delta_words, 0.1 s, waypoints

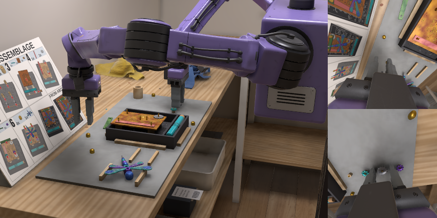R 53 568 1534, 0 100 0, 29 0 96, 41. L -214 509 1228, 1 100 0, 100 -1 -8, 25. Base. Camera 597, 0 36 93, 100 -1 0

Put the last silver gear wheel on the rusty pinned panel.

R right 0 tipaway 0 close 14 L right 1 away 1 ccw 1 B500500499
